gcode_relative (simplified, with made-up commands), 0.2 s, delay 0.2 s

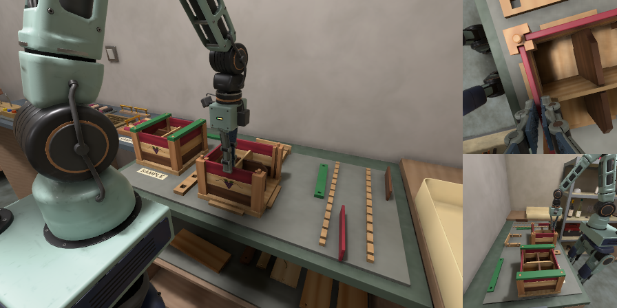R 362 -88 153, -1 0 -100, 100 0 -1, 7. Base. Camera -140 -348 496, 79 40 -48, 45 -90 -1

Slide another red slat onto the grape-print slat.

G91 G1 X0.2 Y0.0 Z4.2 A-0.2 B-0.1 C0.0 S15.8
